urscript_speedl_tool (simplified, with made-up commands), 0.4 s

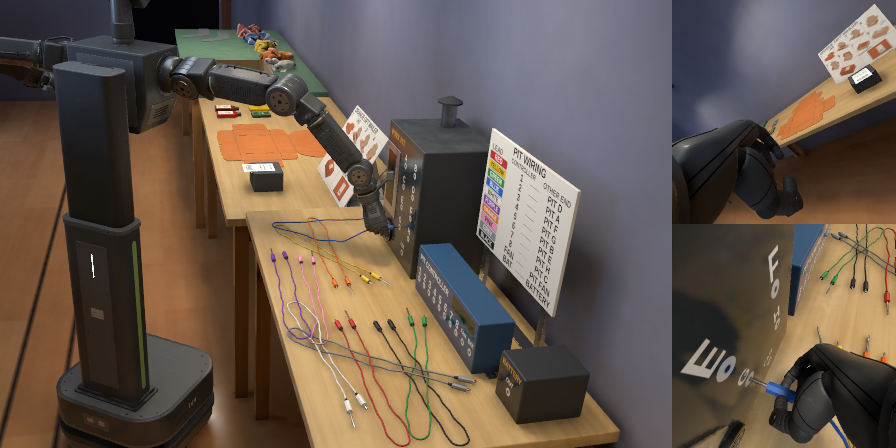R 195 897 1915, 34 77 55, 18 52 -84, 2, tips 14 27 90, 16 46 91, 5 38 53, -8 36 47, -19 35 42. L -868 747 2510, 25 94 24, -69 35 -64, 13, tips 14 -21 91, 14 -58 91, 5 -37 62, -9 -34 56, -18 -33 50. Base. Camera 994, 2 42 91, 100 -5 0

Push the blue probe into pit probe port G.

right: speedl(in_tool([0.001, -0.001, 0.000, 0.04, 0.00, 0.02]), a=5)
right: rq_move(255)
right: set_thumb([0.000, 0.000, 0.000])
right: set_index([0.000, 0.000, 0.000])
right: set_middle([0.000, 0.000, 0.000])
right: set_ring([0.000, 0.000, 0.000])
right: set_little([0.000, 0.000, 0.000])
left: speedl(in_tool([0.000, 0.001, 0.000, 0.00, 0.00, 0.00]), a=5)
left: rq_move(213)
left: set_thumb([0.000, 0.000, 0.000])
left: set_index([0.000, 0.000, 0.000])
left: set_middle([0.000, 0.000, 0.000])
left: set_ring([0.000, 0.000, 0.000])
left: set_little([0.000, 0.000, 0.000])
set_base([0.000, 0.000, 0.000])
